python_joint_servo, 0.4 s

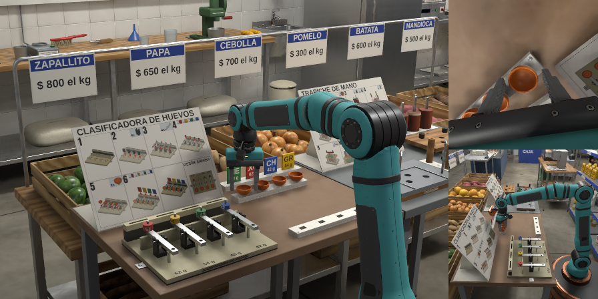R joints -3 7 98 0 74 25, 723 37 45, 1 0 -100, 38 93 0, 62. Camera -842 872 767, 85 -42 -32, -44 -90 0
arm.servo_j([-0.055, 0.123, 1.719, 0.001, 1.290, 0.443])
arm.gripper.move(0.062)

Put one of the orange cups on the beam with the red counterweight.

arm.servo_j([-0.055, 0.125, 1.725, 0.001, 1.282, 0.442])
